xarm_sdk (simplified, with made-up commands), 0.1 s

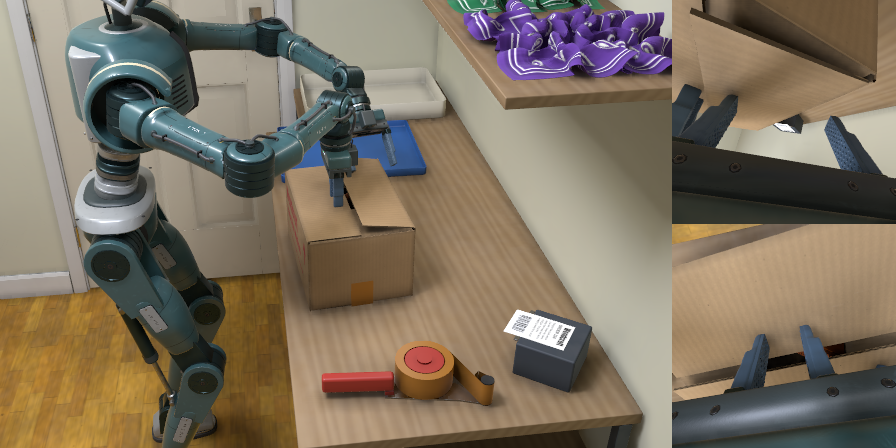R 448 -209 987, 0 1 -100, -4 100 0, 35. L 546 -96 1000, 16 -66 -73, 94 32 -8, 97. Base. Camera 260 -1674 1828, 11 84 -53, 99 -14 -1
right.set_servo_cartesian([448.0, -209.4, 986.9, 179.7, 0.2, -177.8])
right.set_gripper_position(274)
left.set_servo_cartesian([546.1, -96.3, 999.9, -173.4, 42.4, 113.4])
left.set_gripper_position(748)
base.move(0.0, 0.0, 0.0)

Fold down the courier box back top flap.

right.set_servo_cartesian([447.8, -210.4, 985.0, 179.7, 0.1, -177.8])
right.set_gripper_position(276)
left.set_servo_cartesian([507.1, -105.9, 1002.9, -177.2, 42.2, 109.4])
left.set_gripper_position(717)
